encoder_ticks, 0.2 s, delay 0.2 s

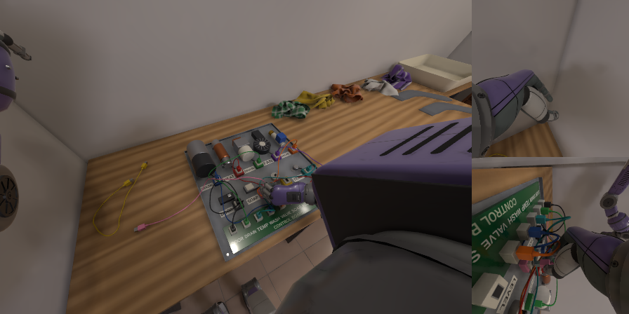R joints -36 39 15 120 115 -32 -148, 293 -264 907, 83 3 -56, 6 99 14, 3, tips 15 34 124, 16 59 125, 7 44 66, -10 41 60. L joints 86 10 -23 69 -8 -96 95, 701 225 1283, 66 -16 -73, -24 -97 0, 13, tips 15 -27 125, 15 -66 125, 6 -43 74, -10 -40 66. Torso joints 518. Base. Head -28 50. Camera 97 -36 1409, 57 -30 -77, -47 -88 0
1634,2494,2224,3416,3352,1688,364,3,15,34,124,16,59,125,7,44,66,-10,41,60,3030,2161,1785,2827,1959,952,3126,13,15,-27,125,15,-66,125,6,-43,74,-10,-40,66,518,0,0,2048,1730,2616

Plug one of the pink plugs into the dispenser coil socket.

1631,2528,2210,3421,3340,1724,443,0,16,39,123,17,54,124,7,44,67,-10,42,59,3030,2161,1785,2828,1959,952,3126,13,15,-27,125,15,-66,125,6,-43,74,-10,-40,66,518,0,0,2048,1730,2616
